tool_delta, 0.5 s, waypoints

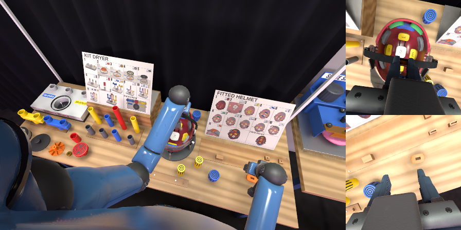R 366 786 224, 15 94 32, 90 0 -43, 56. L 28 677 472, 2 95 32, 97 6 -24, 17. Base. Head 14 56. Camera 971, 0 83 56, 100 0 0

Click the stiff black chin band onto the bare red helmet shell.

R501500501500500500500 L496500514500499500483 E500500
